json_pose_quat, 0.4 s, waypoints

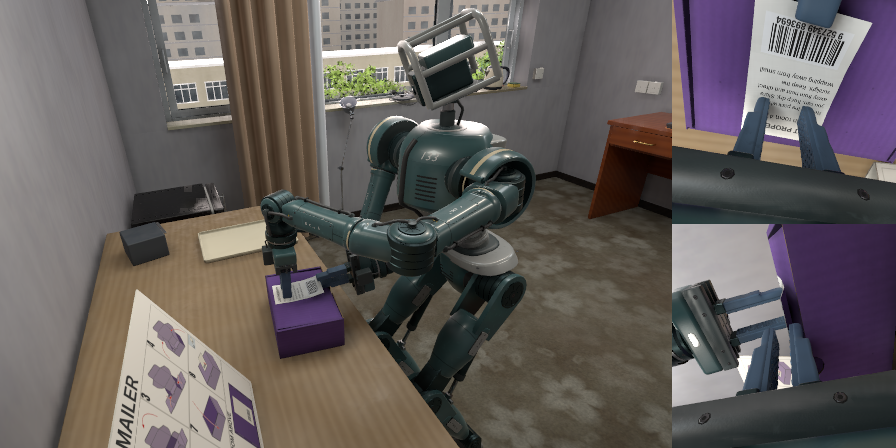R 429 85 890, 97 -17 -14, -13 3 -99, 12. L 515 71 885, 2 0 -100, 18 98 0, 29. Base. Camera 719 863 1437, -35 -83 -43, -91 41 -4
{"right": {"position": [0.429, 0.085, 0.890], "rotation": [0.424, -0.482, 0.580, -0.502], "gripper": 0.012}, "left": {"position": [0.515, 0.071, 0.885], "rotation": [0.009, 0.089, 0.996, 0.000], "gripper": 0.029}, "base": [0.000, 0.000, 0.000]}

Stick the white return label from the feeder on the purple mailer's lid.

{"right": {"position": [0.423, 0.082, 0.889], "rotation": [0.423, -0.482, 0.581, -0.501]}, "left": {"position": [0.514, 0.070, 0.875], "rotation": [0.004, 0.090, 0.996, -0.002], "gripper": 0.028}}
